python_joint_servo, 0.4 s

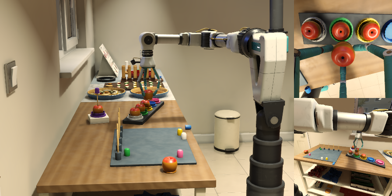R joints 84 77 -79 86 -93 93 -34, 499 -490 935, 0 0 -100, -73 -68 0, 50, tips 0 -32 199, 28 16 199, -27 16 199. Torso joints 339. Base. Camera 571 1597 1379, -3 -98 -22, -100 3 -1
arm.servo_j([1.469, 1.344, -1.381, 1.497, -1.617, 1.616, -0.597])
arm.gripper.move(0.050)
arm.move_thumb(0.000, -0.032, 0.199)
arm.move_index(0.028, 0.016, 0.199)
arm.move_middle(-0.027, 0.016, 0.199)
torso.move(0.339)
base.move(0.000, 0.000, 0.000)

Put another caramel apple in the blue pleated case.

arm.servo_j([1.522, 1.395, -1.448, 1.180, -1.575, 1.596, -0.960])
arm.gripper.move(0.035)
arm.move_thumb(0.000, -0.023, 0.198)
arm.move_index(0.017, 0.010, 0.197)
arm.move_middle(-0.017, 0.010, 0.197)
